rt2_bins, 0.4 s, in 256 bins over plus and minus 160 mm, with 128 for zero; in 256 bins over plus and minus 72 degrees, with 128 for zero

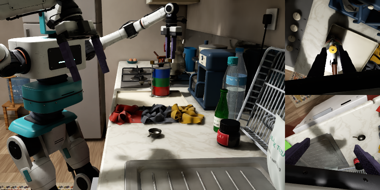R 508 -240 270, 38 0 -93, 0 100 0, 128. L 450 497 227, 0 0 -100, 90 -43 0, 33. Base. Camera 1061 -867 446, -48 83 -29, 86 50 0

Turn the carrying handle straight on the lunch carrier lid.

0 128 128 128 128 128 128 0 117 108 129 128 128 122 189 128 128 128
